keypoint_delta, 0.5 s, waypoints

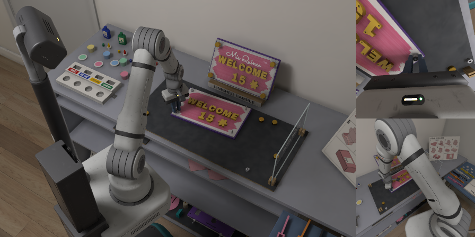R -74 1441 1354, 0 100 0, -89 0 -45, 13. Base. Camera 1487, -3 74 67, 100 5 0

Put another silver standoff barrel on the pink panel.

R500508500495500497505500503 B500500500
